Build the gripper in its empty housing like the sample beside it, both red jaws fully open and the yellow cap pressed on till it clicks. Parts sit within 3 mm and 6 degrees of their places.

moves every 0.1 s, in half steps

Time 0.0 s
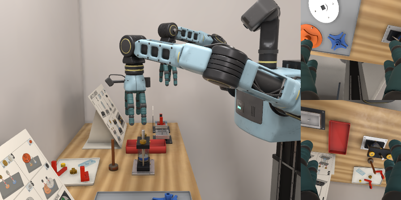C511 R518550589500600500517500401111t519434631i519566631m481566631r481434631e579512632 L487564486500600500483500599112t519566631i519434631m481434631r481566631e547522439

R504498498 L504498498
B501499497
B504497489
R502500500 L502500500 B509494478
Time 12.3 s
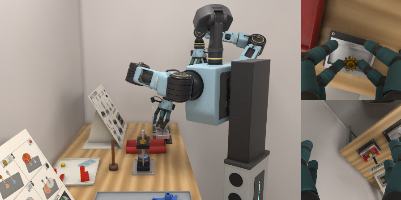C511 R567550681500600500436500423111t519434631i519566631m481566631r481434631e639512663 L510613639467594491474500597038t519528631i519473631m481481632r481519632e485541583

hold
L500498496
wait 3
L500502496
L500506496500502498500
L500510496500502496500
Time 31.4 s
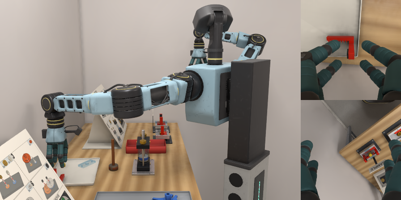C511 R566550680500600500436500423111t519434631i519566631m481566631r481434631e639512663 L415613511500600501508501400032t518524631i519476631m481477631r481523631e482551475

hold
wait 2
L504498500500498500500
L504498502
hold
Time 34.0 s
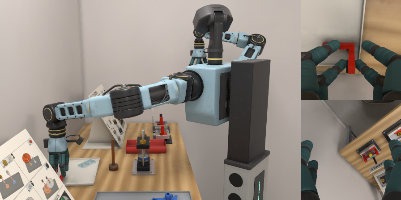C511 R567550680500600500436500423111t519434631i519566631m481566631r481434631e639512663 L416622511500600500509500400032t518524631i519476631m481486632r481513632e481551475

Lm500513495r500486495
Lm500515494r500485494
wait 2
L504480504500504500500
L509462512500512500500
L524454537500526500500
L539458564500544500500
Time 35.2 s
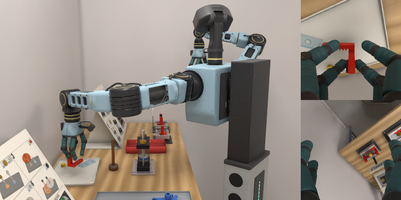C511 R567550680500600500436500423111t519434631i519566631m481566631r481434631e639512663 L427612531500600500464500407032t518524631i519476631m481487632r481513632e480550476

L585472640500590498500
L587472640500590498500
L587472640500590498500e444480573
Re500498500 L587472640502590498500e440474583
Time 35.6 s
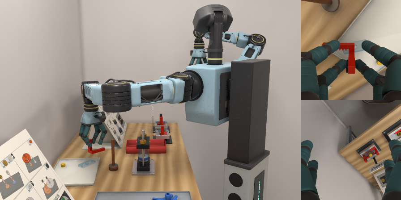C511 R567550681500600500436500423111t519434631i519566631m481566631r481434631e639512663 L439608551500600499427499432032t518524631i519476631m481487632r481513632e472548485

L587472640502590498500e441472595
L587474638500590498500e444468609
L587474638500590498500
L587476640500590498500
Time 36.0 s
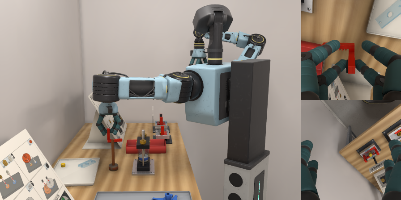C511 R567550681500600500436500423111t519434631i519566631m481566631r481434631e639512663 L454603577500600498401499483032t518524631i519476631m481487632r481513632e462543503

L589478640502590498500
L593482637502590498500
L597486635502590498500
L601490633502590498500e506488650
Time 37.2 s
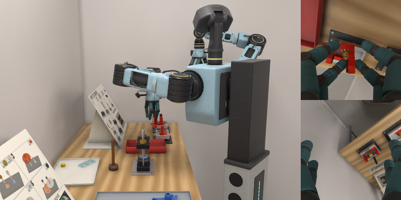C511 R567550681500600500436500423111t519434631i519566631m481566631r481434631e639512663 L502603641497600498477502597032t518524631i519476631m481487632r481513632e473541572

L553526555502546500500
L536530534502530500500
L519528517502518500500
L508522506
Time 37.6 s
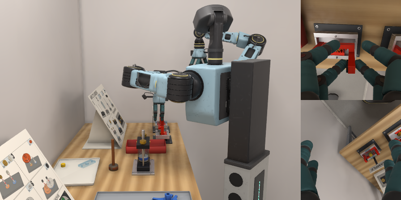C511 R567550681500600500436500423111t519434631i519566631m481566631r481434631e639512663 L509607649497600498498502600032t518524631i519476631m481487632r481513632e480544580

L502514500
hold
hold
hold
hold
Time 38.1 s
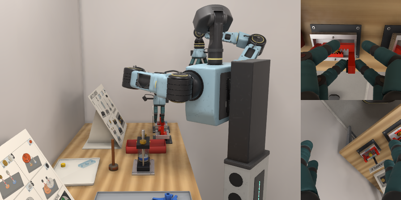C511 R567550681500600500436500423111t519434631i519566631m481566631r481434631e639512663 L510609649497600499500501600032t518524631i519476631m481487632r481513632e480545580

hold
L500498496
L498498496
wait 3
L500500496
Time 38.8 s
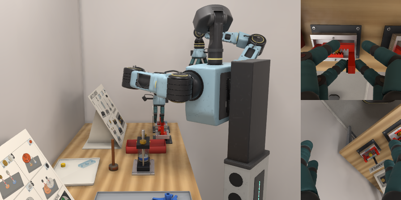C511 R567550681500600500436500423111t519434631i519566631m481566631r481434631e639512663 L509609649497600499500501600032t518524631i519476631m481487632r481513632e480545580

L500502496
L500508496
L500510496
L500512496
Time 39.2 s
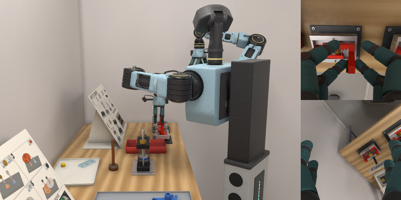C511 R567550681500600500436500423111t519434631i519566631m481566631r481434631e639512663 L509611649497600499500501600032t518524631i519476631m481487632r481513632e480546580

L500510496
L500510496
L500510496
L500510496
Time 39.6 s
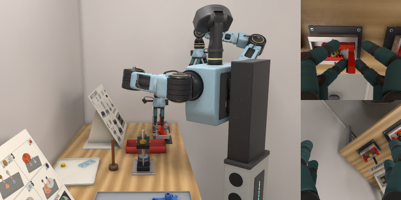C511 R567550681500600500436500423111t519434631i519566631m481566631r481434631e639512663 L509613649497600499500501600032t518524631i519476631m481487632r481513632e480547580

L500510496
L500510498
L500510498
L500508498
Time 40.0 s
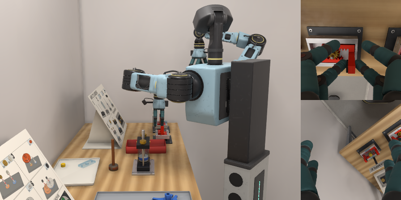C511 R567550681500600500436500423111t519434631i519566631m481566631r481434631e639512663 L509615649497600499500501600032t518524631i519476631m481487632r481513632e480548580

L502506496
hold
hold
hold
L500498498m500502499r500498499
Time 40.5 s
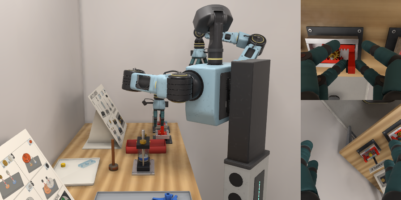C511 R567550681500600500436500423111t519434631i519566631m481566631r481434631e639512663 L509615649497600499500501600032t518524631i519476631m481487632r481513632e480548580

Lm500501500r500499500
L500496498t500501500i500499500m500499500r500501500
L500492498t500504500i500496500m500497500r500503500
L500474496t500506500i500494500m500495499r500505499
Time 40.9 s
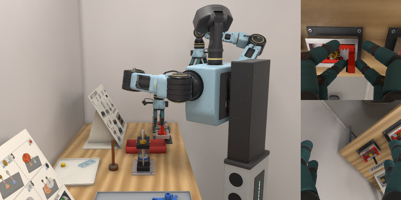C511 R567550681500600500436500423111t519434631i519566631m481566631r481434631e639512663 L509615649497600499500501600032t518524631i519476631m481485633r481515633e480548580

L497456490502498502500t500506500i500494500m500483498r500517498
L488446459500490502500t500502500i500498500m500486499r500514499
L476450421500480500500m500490499r500510499
L462458384500472498500m500497500
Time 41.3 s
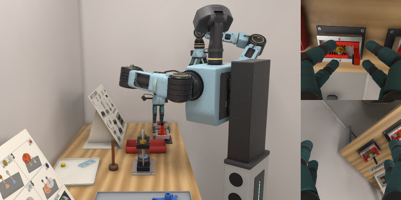C511 R567550681500600500436500423111t519434631i519566631m481566631r481434631e639512663 L508607644496600500495500600043t518529631i519471631m481471631r481529631e476544575

L453468360500468498500
L444478351498466498500
L436488351498466498500
L425498358496466498500e447492357
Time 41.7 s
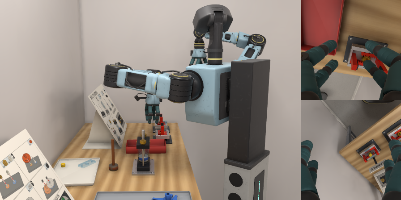C511 R567550681500600500436500423111t519434631i519566631m481566631r481434631e639512663 L499603621497600501477499597042t518529631i519471631m481470631r481530631e463540555

L415506364496466498500
L403514371498466498500
L398520377498464498500
L390526384498464498500r500499500
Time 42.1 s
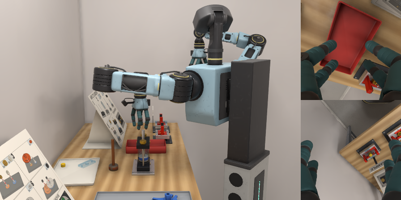C511 R567550681500600500436500423111t519434631i519566631m481566631r481434631e639512663 L484605600498600500458499591042t518529631i519471631m481470631r481530631e457541529

L386530390498464498500
L382534394498466498500
L379536398498466500500
L379536398498466500500e533514404
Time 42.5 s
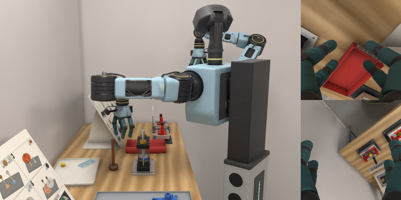C511 R567550681500600500436500423111t519434631i519566631m481566631r481434631e639512663 L467609585500600500443500582042t518529631i519471631m481470631r481529631e460546507

L379538400498464500500
L383536402500466500500
L389536408500468502500
L402536417500472502500
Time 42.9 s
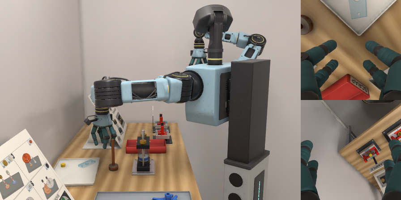C511 R567550681500600500436500423111t519434631i519566631m481566631r481434631e639512663 L445616567501600500426500568042t518529631i519471631m481470631r481529631e466548494

L416534428498474502500
L435534443498480502500
L452532456498484502500
L471530473500490502500
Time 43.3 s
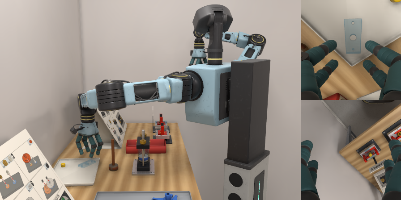C511 R567550681500600500436500423111t519434631i519566631m481566631r481434631e639512663 L433622557501600500418500558042t518529631i519471631m481470631r481529631e468549491

L487524485
L496516494
hold
hold
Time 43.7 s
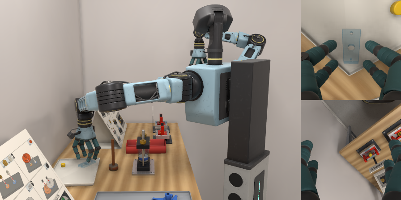C511 R567550681500600500436500423111t519434631i519566631m481566631r481434631e639512663 L431625555500600500417500556042t518529631i519471631m481470631r481529631e468550491

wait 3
L502498500
L504498502
hold
hold
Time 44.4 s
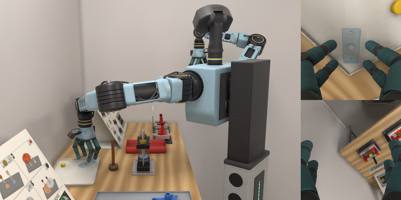C511 R567550681500600500436500423111t519434631i519566631m481566631r481434631e639512663 L431625555500600500417500556042t518529631i519471631m481470631r481529631e468550491

hold
L502516500
L502530500
L502536498
L500530498
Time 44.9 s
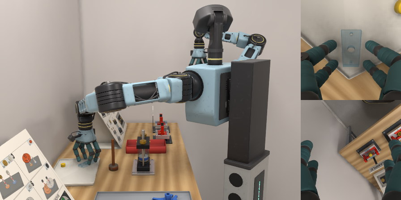C511 R567550681500600500436500423111t519434631i519566631m481566631r481434631e639512663 L431628555500600500417500556042t518529631i519471631m481470631r481529631e467551492

L502520498
hold
hold
hold
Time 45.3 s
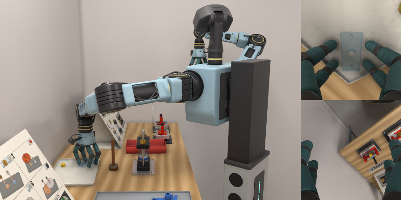C511 R567550681500600500436500423111t519434631i519566631m481566631r481434631e639512663 L431631555500600500417500556042t518529631i519471631m481471631r481529631e467551492

hold
Lt500496500i500505500m500505500r500495500
hold
Lt500496500
Lt500496500i500505500m500505500r500495500
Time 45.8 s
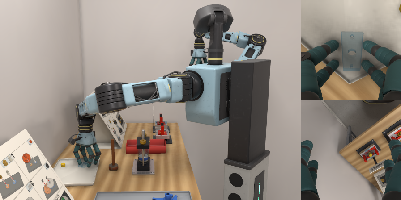C511 R567550681500600500436500423111t519434631i519566631m481566631r481434631e639512663 L431631555500600500417500556035t518525631i519474631m481472631r481526631e467551492

Lt500496500i500505500m500505500r500495500
hold
Lm500506500
Lt500501501i500501500
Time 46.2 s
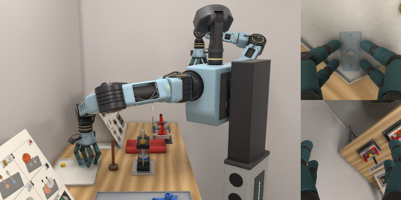C511 R567550681500600500436500423111t519434631i519566631m481566631r481434631e639512663 L431631555500600500417500556030t518523631i519476631m481472632r481523631e467551492

Lt500501500
Lt500496499i500507498m500508498r500493498
Lt500489497i500517495m500517495r500484495
Lt500484495i500525491m500526491r500477491
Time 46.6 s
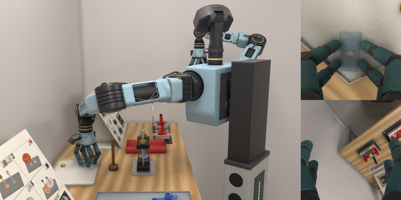C511 R567550681500600500436500423111t519434631i519566631m481566631r481434631e639512663 L431631555500600500417500556027t518521631i519477631m481476631r481520630e467551492

Li500525491m500521493
Lt500489496i500522492m500518494r500482493
Lt500493497i500516495m500513496r500488496
Lt500496499i500511497m500507498r500493498
Lt500495499i500512497m500509498r500492498
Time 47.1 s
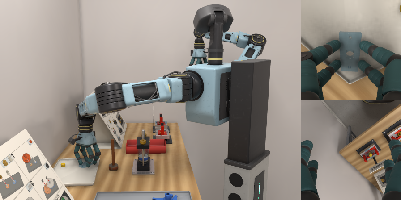C511 R567550681500600500436500423111t519434631i519566631m481566631r481434631e639512663 L431631555500600500417500556028t518521630i519477631m481476631r481520631e467551492

Lt500492498i500516495m500513496r500488496
L500498500t500491497i500518494m500514496r500486495
L502480502500502500500t500492497i500517494m500513496r500487495
L508454508500506500500i500516495r500488496
L533432524500514500500i500516495
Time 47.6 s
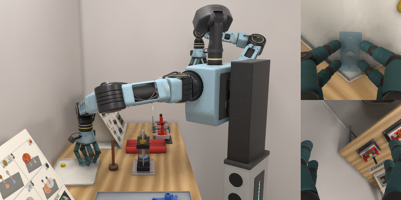C511 R566550681500600500436500423111t519434631i519566631m481566631r481434631e639512663 L431630556500600500417501556027t518520630i519477631m481476631r481519630e467551492

L562422545500522500500t500491497i500518494m500514496r500486495
Re502500500 L589426565500528500500t500490497i500520493m500516495r500485494e491480516
L604432581500532500500r500484494e482478531
L615440588500534498500e474476547
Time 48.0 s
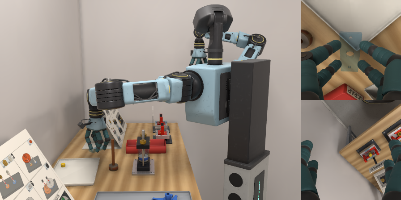C511 R567550680500600500436500423111t519434631i519566631m481566631r481434631e639512663 L443616565499600500426500568027t518520630i519478631m481476631r481519630e466548493

L619446592500534498500e469478564
L621452594500534498500e466476582
L621456598500534498500
L621464602500536498500
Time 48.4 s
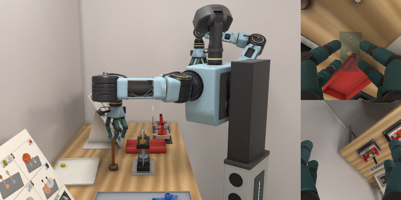C511 R567550681500600500436500423111t519434631i519566631m481566631r481434631e639512663 L462608581499600499441500581027t518520630i519478631m481476631r481519630e461544505

L620468606500536498500
L616474610500536498500
L614478614500534498500e496478648
L610486616500534498500
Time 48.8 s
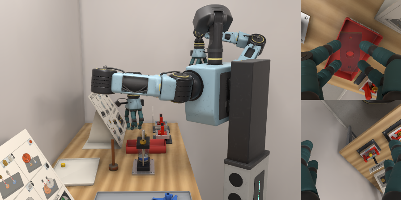C511 R567550681500600500436500423111t519434631i519566631m481566631r481434631e639512663 L479604597499600499456501590027t518520630i519478631m481476631r481519630e457541528

L608490621502534500500
L606498623502534500500
L604502623502534500500
L598510619502534498500
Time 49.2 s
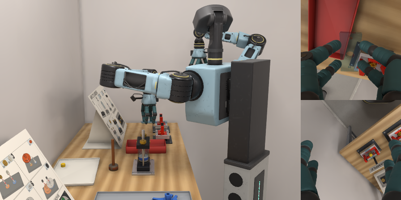C511 R567550681500600500436500423111t519434631i519566631m481566631r481434631e639512663 L498602620499600498477502597027t518520630i519478631m481476631r481519630e463539554

L592518611502532498500
L579532596504528498500
L564544577504524500500
L541554548504518500500
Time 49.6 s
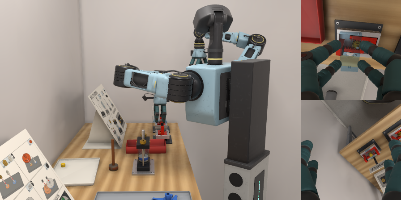C511 R567550681500600500436500423111t519434631i519566631m481566631r481434631e639512663 L512607637499600498493502600027t518520630i519478631m481476631r481519630e473543572

L521556521
L506546506
L502534500
L500518498
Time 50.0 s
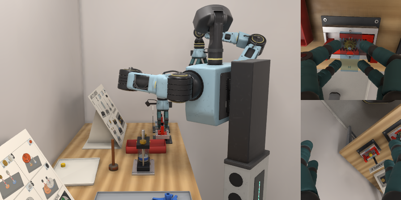C511 R567550681500600500436500423111t519434631i519566631m481566631r481434631e639512663 L514614640499600498498502600027t518520630i519478631m481476631r481519630e476547576

L502508498
hold
hold
hold
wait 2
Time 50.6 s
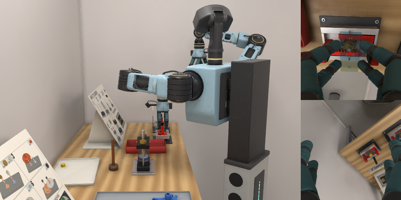C511 R567550681500600500436500423111t519434631i519566631m481566631r481434631e639512663 L514616640499600499498501600027t518520630i519478631m481476631r481519630e476548576

L500500496
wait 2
L498502496
L498506494
L498510494
L500512494500498500500
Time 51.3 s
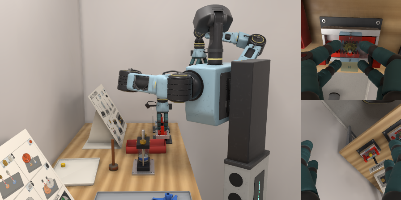C511 R567550681500600500436500423111t519434631i519566631m481566631r481434631e639512663 L514617640499600499498501600027t518520630i519478631m481476631r481519630e476548575

L500512496
L500512496
L500512498
L500510496
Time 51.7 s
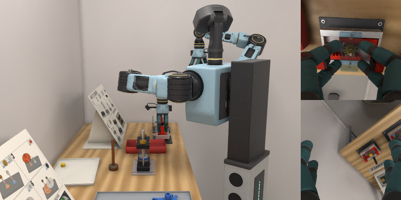C511 R567550681500600500436500423111t519434631i519566631m481566631r481434631e639512663 L514619640499600499497501600027t518520630i519478631m481476631r481519630e476549576

L500510496
L500512496
L500510498
L500508496
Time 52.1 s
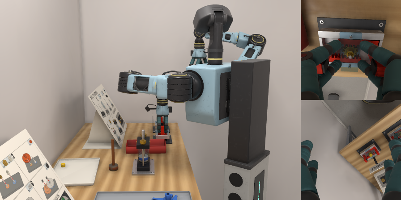C511 R567550681500600500436500423111t519434631i519566631m481566631r481434631e639512663 L514621640499600499497501600027t518520630i519478631m481477631r481519630e476550576

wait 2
Li500519493m500514496r500485495
Lt500495499i500509498m500507499r500493498
L500498496t500501500i500499500m500499500r500501500
L500496496t500502500i500498500m500498500r500502500
Lt500504500i500496500m500496500r500504500
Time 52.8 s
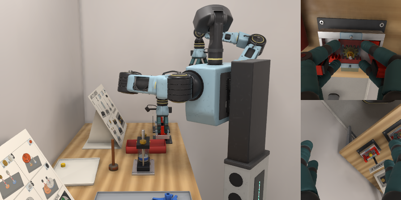C511 R567550681500600500436500423111t519434631i519566631m481566631r481434631e639512663 L514621639499600499497501600031t518523631i519476631m481475631r481522631e476550576

L500496498m500496500
L502492498m500498500
L502474498m500500499
L500454496t500501500i500499500m500501500r500502500
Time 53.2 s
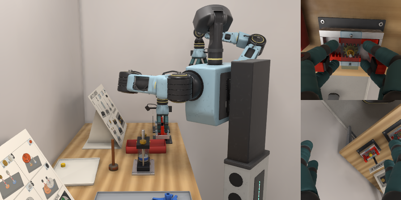C511 R567550681500600500436500423111t519434631i519566631m481566631r481434631e639512663 L514619640499600499497501600036t518525631i519474631m481473631r481524631e476550576

L496434492502496500500r500502500
L487428485502488500500r500502500
L470440463500472500500t500501500r500502500
L447458441500456500500t500501500i500499500m500499500e455466438
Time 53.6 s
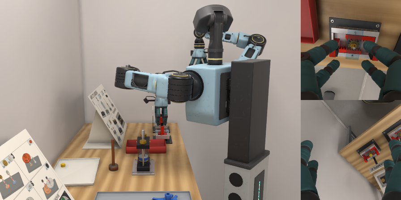C511 R567550681500600500436500423111t519434631i519566631m481566631r481434631e639512663 L512609638499600500491500600037t518526631i519473631m481473631r481526631e473544572

L423474414498440500500t500501500e439474409
L404480395498428500500e434478385
L396486385498420498500
L392488379498416498500
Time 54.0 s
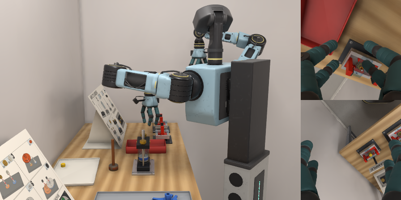C511 R567550681500600500436500423111t519434631i519566631m481566631r481434631e639512663 L496605620500600500450500586039t518527631i519472631m481472631r481527631e463540555

L392492379498416500500
L390494380498416500500
L390500384498416500500r500501500
L386504384498414500500t500501500
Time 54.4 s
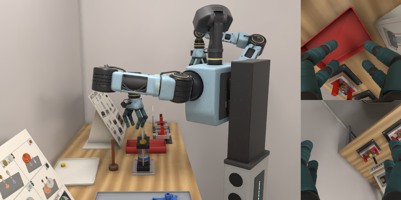C511 R567550681500600500436500423111t519434631i519566631m481566631r481434631e639512663 L478604601500600501415500553039t518527631i519472631m481472631r481527631e457540530

L384510388498414500500e511508369
L380514390498414500500
L380518394498416500500
L376520396498416500500
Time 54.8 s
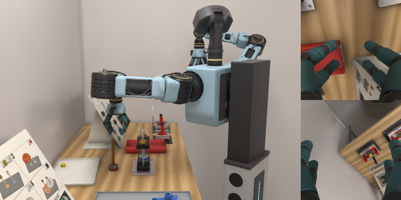C511 R567550681500600500436500423111t519434631i519566631m481566631r481434631e639513663 L458606583501600501400501507040t518528631i519472631m481472631r481528631e460543508

L377526398498414500500
L373532400498414502500
L373536404498414502500e520514455
L373538406498416502500e515508471
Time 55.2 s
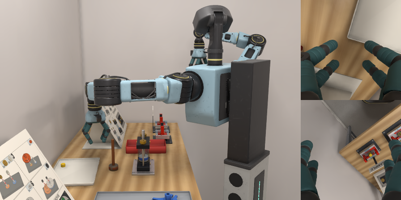C511 R567550681500600500436500423111t519434631i519566631m481566631r481434631e639513663 L437611567501600501409501459040t518528631i519472631m481472631r481528631e464546497

L379538410498420502500
L386538416498424502500
L400536425498432502500
L415534436498440502500
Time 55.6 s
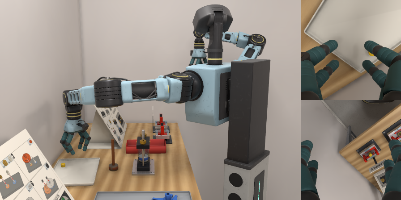C511 R567550681500600500436500423111t519434631i519566631m481566631r481434631e639512663 L419618554501600501434502425040t518528631i519472631m481472631r481528631e465548495

L435532449498452502500
L454532464498464502500
L473528477
L487524489498490502500
